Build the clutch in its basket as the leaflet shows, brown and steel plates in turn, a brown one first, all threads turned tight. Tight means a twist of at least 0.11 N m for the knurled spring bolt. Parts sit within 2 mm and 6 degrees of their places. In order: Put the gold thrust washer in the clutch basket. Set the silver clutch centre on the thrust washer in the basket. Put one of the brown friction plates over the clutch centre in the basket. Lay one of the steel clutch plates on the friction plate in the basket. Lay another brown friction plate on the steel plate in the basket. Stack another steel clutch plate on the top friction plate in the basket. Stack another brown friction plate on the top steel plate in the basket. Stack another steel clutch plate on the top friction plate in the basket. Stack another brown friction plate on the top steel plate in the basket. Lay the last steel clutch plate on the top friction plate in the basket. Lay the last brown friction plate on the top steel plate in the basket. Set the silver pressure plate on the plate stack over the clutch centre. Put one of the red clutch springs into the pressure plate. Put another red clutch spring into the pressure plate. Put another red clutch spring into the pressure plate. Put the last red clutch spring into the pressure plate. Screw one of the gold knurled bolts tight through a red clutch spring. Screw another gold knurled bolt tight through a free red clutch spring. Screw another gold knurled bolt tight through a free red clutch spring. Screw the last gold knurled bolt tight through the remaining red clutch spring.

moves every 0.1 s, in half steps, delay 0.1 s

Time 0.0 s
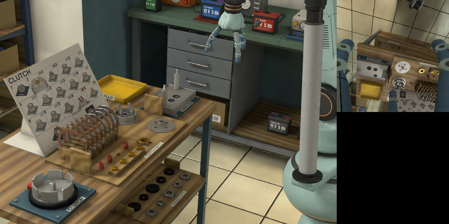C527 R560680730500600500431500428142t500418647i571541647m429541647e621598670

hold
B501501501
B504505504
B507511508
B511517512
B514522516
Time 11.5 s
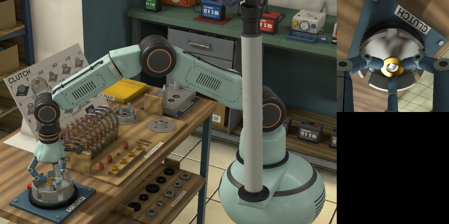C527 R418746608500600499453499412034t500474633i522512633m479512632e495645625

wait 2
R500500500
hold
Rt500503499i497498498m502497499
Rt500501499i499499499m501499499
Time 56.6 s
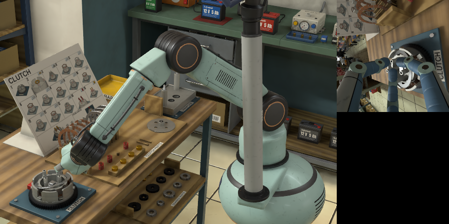C527 R432729605462560571506578437015t500485646i513508647m486508647e509636599

R503526462530480506500
R502526472530478504500
R501526478530478504500
R501524484530478504500
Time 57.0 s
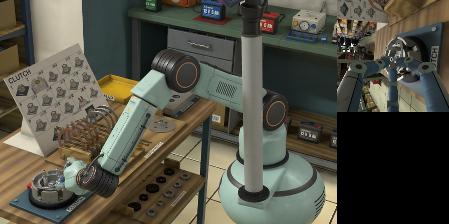C527 R432734597448542575512590458015t500485646i513508647m486508647e508645591

R501524488530478504500
R501522492526482504500
R502516496522486503500
R502510500514490503500
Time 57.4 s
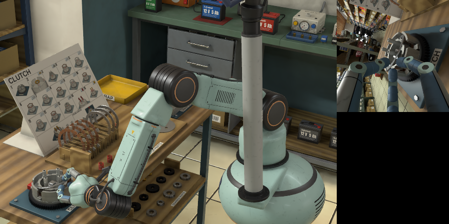C527 R432738595437525573514597479015t500485646i513508647m486508647e507652586

R500504500
hold
hold
R502490504497496492500t500487500i511506500m490506500
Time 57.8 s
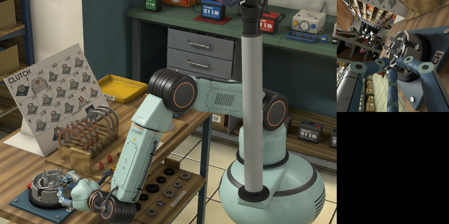C527 R432739595434522572514598483015t500485646i513508647m486508647e507653586

R501478508489492483500t500480500i517509500m483510500
R503460514482488475500
R505450520478486466500i509505500
R506444528477486462500
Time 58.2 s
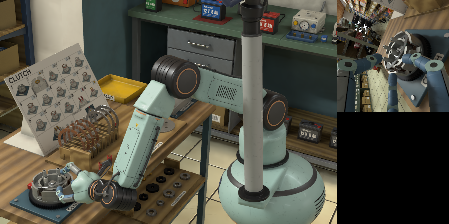C527 R432733597434538565529593476050t500466646i528516647m472516647e512636595

R506446532475484462500
R508454533475484462500
R508464533475484462500
R506480528475484460500
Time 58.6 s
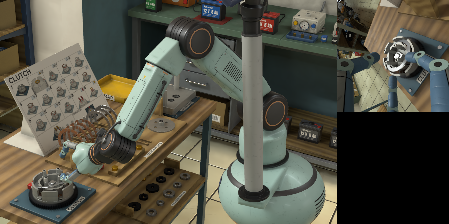C527 R434724603442566548556575466054t500465646i530517647m469518647e521618612

R504496524475484460500
R503514520475484462500
R501528516475484462500
R499540512477484462500
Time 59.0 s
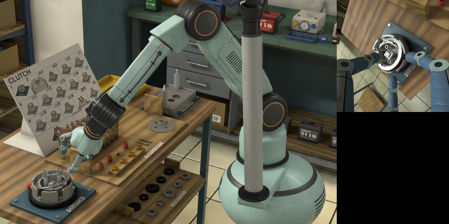C527 R436725607459587527578549462054t500465646i530517647m469518647e522615622

R497548508476484464500
R498544504480488473500
R500530500487492481500
R502516500493494489500
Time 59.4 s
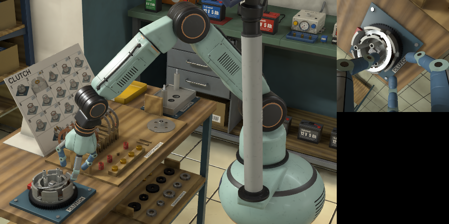C527 R435734608478597510590524464054t500465646i530517647m469518647e515620625

R500506500
hold
hold
R500510498
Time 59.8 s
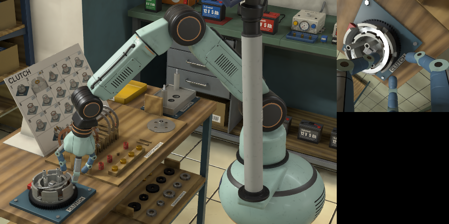C527 R436735608481598507591521465054t500465646i530517647m469518647e514621625

R500520498
R498526498
R498524500
R500520500
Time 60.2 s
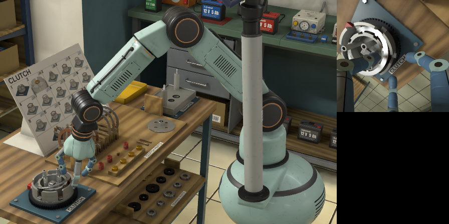C527 R435739608481598507592521465054t500465646i530517647m469518647e512623625

R500514500
R502506498
hold
R504500496
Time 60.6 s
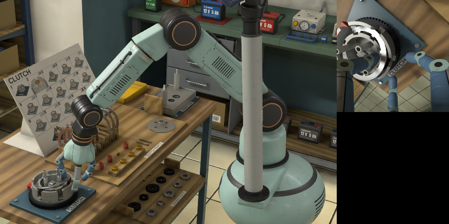C527 R436742608481598507591521465054t500465646i530517647m469518647e511624624

R504500496
R504500496
R504500494
R506500494
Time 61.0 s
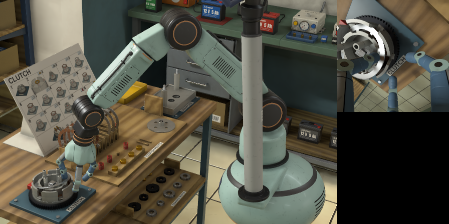C527 R436742607480598507591521465054t500465646i530517647m469518647e512623624

R506500496
R504500496
hold
R502492498t500502500
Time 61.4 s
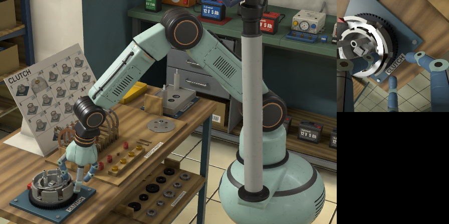C527 R437742606480598507591521465055t500464646i530517647m469518647e512623624

R502484498
R500474500
R500468500
R500472500
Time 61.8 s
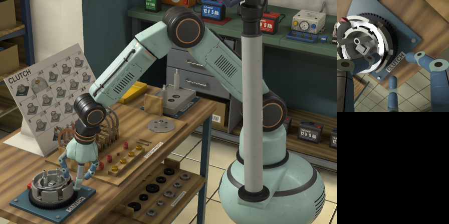C527 R438737606480598507591521465054t500466646i530517647m469518647e514621624

R500480500t500499500
R500490500
R500496500
hold
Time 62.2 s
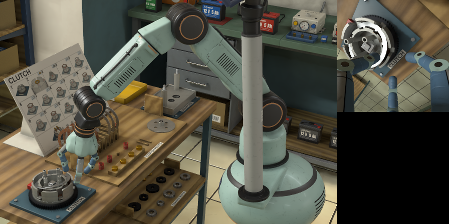C527 R438734606480598507591521465054t500465646i530517647m469518647e516619625

hold
R496510502
R490520505
R487524507
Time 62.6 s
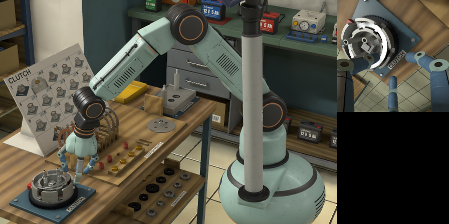C527 R437736606481598507592521465054t500465646i530517647m469518647e514621624

R489524507
R494524506
R496522504
R498516500
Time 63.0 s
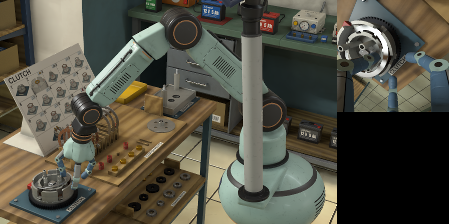C527 R435741608481598507592521465054t500465646i530517647m469518647e511624624

R500512500
R502508498
R504504498
R504500496
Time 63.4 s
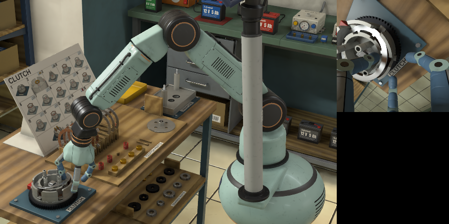C527 R435743607481598507592521465054t500465646i530517647m469518647e510624624

R504498494
R506500494
R506500494
R506500494
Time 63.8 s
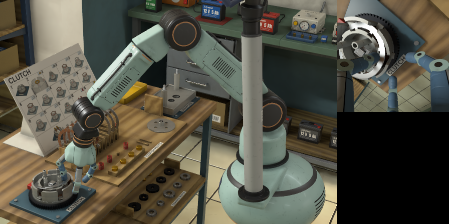C527 R436743606480598507591521465055t500464647i530517647m469518647e511624624

R506500494t500501500
R506500494t500502500
hold
R502502498t500504500
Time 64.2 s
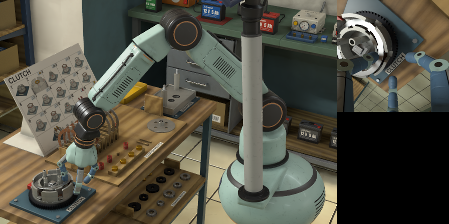C527 R437742605480598507591521465056t500462647i530517647m469518647e512623623

R502502498t500504499
Rt500505499
hold
Rt500506499
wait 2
R502502498496502502500t500507498
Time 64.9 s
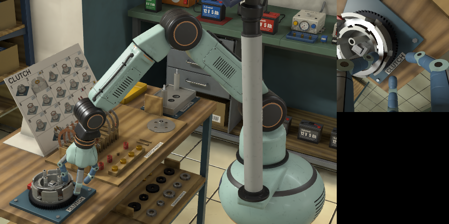C527 R437743605480598507591521465055t500463647i530517647m469518647e512623623

R502504498494502504500
R504504498492500503500
R504504498492498503500t500507498
R504504496492500503500
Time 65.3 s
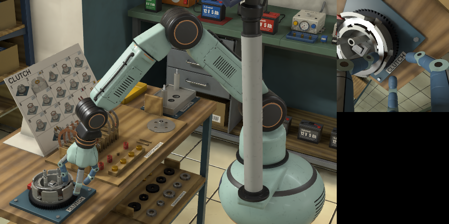C527 R437743605478597503591522464055t500463647i530517647m469518647e512622624

R502504496490500503500t500508498
R502504494490500503500
R504504494490500505500t500509498
R504504494490498505500
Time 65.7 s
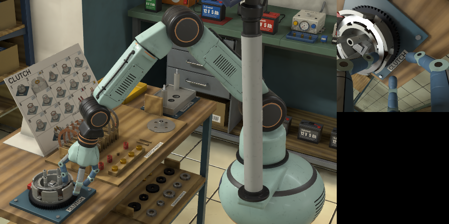C527 R437743604474596496590523462055t500463647i530517647m469518647e513621626

R504504494490498503500
R505504492488500503500t500510498
R505504492490500503500
R504504494494498502500t500511498
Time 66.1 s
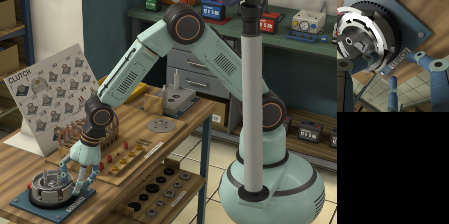C527 R437743603470595489589523460055t500463647i530517647m469518647e514620628

hold
Rt500512498
hold
hold
R504496498
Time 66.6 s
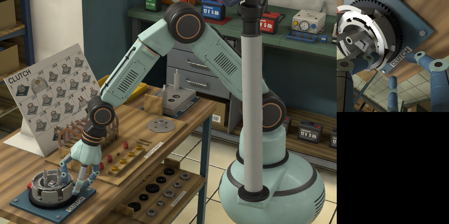C527 R437743603469594487588524460055t500464647i530517647m469518647e514620628

R502486502t500512498
R502472500500502498500t500509498
R498460498500506498500t500505498
R495462488502518494500t500501499
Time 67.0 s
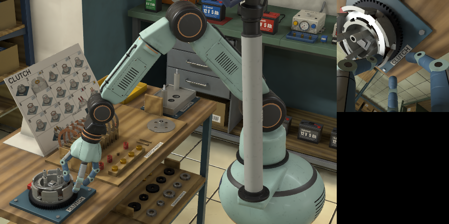C527 R437739603470594488588523459048t500473645i530517647m469518647e517618629

R488476477507532490500t500493501
R482486469509540489500t500491502
R478492466509542489500
R476496468507546488500
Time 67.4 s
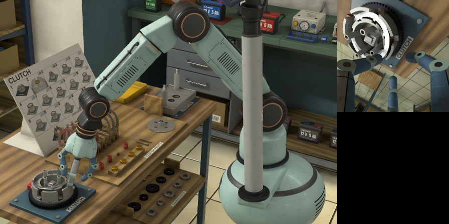C527 R435734598475597499578519440053t500467646i530517647m469518647e515621623

R474500472507546486500
R470504474509544487500
R470508474509542489500
R475508478507536490500
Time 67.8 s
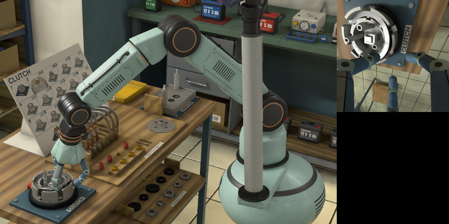C527 R429734593486598511556517419054t500466647i530517647m469518647e507631615

R483504485505526492500
R490502493502514496500
R496502498
hold
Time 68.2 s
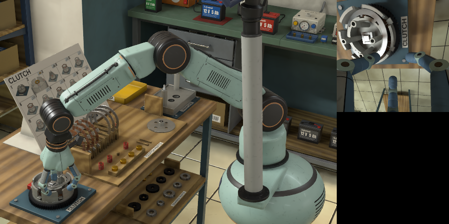C527 R426735590493598516542518411054t500466647i530517647m469518647e503637612

hold
hold
R502494500508494505500t500506500i495497500m505497500
R504488502517488511500t500512500i489494500m510494500
R510490505527484516500t500512500m510494500
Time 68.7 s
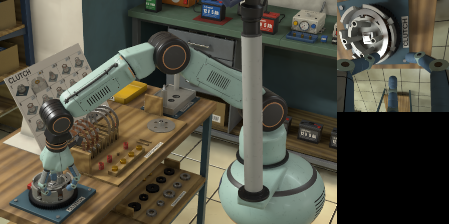C527 R426734590490598520545522413048t500469647i528516647m472516647e505635611

R511494509531482516500t500512500i489494500m511494500
R511502511533482516500t500501499i498499499m503498499
R513508511533482516500t500504498i494496497m506497497
R513512511533480518500t500504500i496497500m504497500
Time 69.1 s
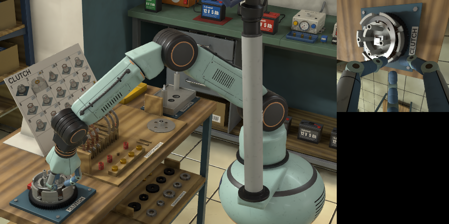C527 R428733593475589538551546428025t500480646i518510646m482511646e509632606

R511514509533480518500t500503501i497498501m502499501
R508518505533480518500t500502501i498499501m502499501
R506520502533482518500i498499499m502499499
R504516500529484516500t500505498i494497497m506496497
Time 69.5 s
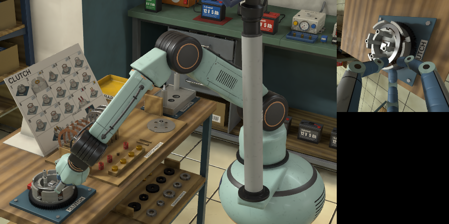C527 R430736595457573553553568449017t500483647i514508646m485509646e510634601

R502514498523486512500t500502499i498499499m502499499
R502508500514492507500t500504498i495497498m504498498
Rt500505498i493496497m507496497
R500500500t500506497i492496496m507496496
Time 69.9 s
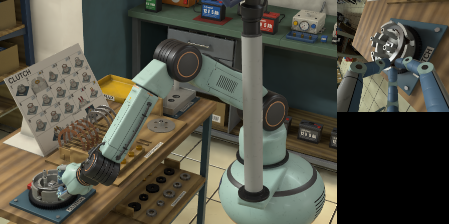C527 R430738595447562558552578464008t500487645i510505644m489506644e510637598

Rt500496502i505503503m496502503
hold
hold
R500502502502500502500t500496501i505503501m496503501
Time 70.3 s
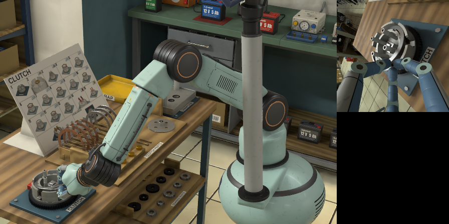C527 R430738595447562558552578464012t500486646i512507646m488507646e510637598

R502506502
hold
hold
hold
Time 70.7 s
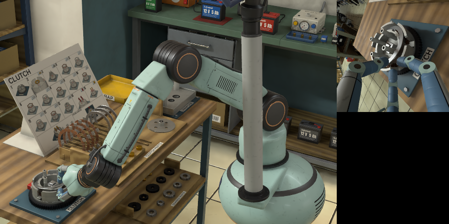C527 R430739595447561559551579465019t500483646i515509646m485509646e509637597

R496502506498500500500
R491502511496502502500
R491502511
R491500509
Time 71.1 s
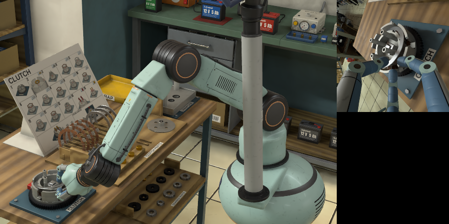C527 R429739597447562558550578463019t500483646i515509646m485509646e509637598

R493500508
R496500506
R496500504
R496498504
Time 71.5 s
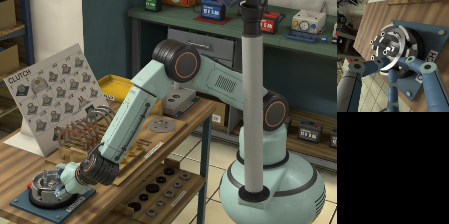C527 R428739598447562558550578463019t500483646i515510646m485509646e509637599

R494496506498500502500i501498501
R494496506498502506500i501497501
R496496506505506514500
R496500506514506523500i502496501
